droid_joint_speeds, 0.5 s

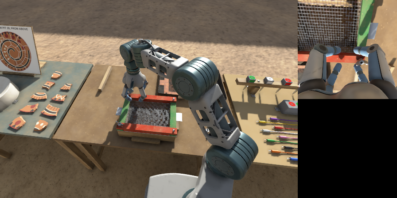R joints 19 -71 38 67 0 74 2, 512 323 114, 0 0 -100, 64 77 0, 63, tips 0 -39 157, 39 0 157, 0 43 158, -39 0 157. Torso joints 522. Base. Head 9 50. Camera 17 175 690, 64 10 -77, 16 -99 0

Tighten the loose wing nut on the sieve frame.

[-0.12, -0.02, 0.01, -0.01, -0.02, -0.01, 0.02, 0.64, 0.000, 0.000, 0.000, 0.000, 0.000, 0.000, 0.000, -0.002, 0.000, 0.000, 0.000, 0.000, 0.000, 0.000, 0.000, 0.000, 0.00, 0.00]
